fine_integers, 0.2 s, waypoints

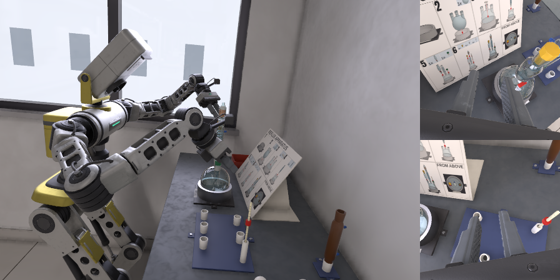R 551 -229 271, 62 33 -72, 46 -89 0, 24. L 501 241 328, 60 -44 -67, -60 -80 0, 30. Base. Camera 499 -1000 579, -2 96 -29, 99 5 9
55066,-22921,27119,-26733,-6571,-10865,2438,50127,24149,32769,25219,-8346,11250,3029,0,0,0

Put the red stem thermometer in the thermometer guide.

56442,-27629,24577,-26681,-6619,-10946,2438,50126,24154,32767,25229,-8347,11251,3029,24,-1,0
